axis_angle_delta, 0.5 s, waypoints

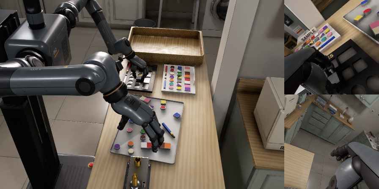R 502 -485 451, 0 0 -100, 94 -35 0, 96, tips 17 -13 122, 29 106 123, 6 107 125, -18 107 121. L 441 361 31, -3 -2 -100, -100 6 3, 24, tips 17 -25 124, 25 -65 125, 6 -67 124, -13 -41 58. Base. Camera 534 -1025 1033, -4 77 -63, 100 7 2

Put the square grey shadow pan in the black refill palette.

right position: 0.0 0.0 0.0
left position: 0.0 -0.1 -0.1; rotation: 1.00 -0.09 0.01 1.9; gripper: 3.1; thumb: 0.0 0.3 0.0; index: 0.0 -0.3 0.0; middle: 0.0 -0.3 0.0; ring: 0.0 0.1 0.0
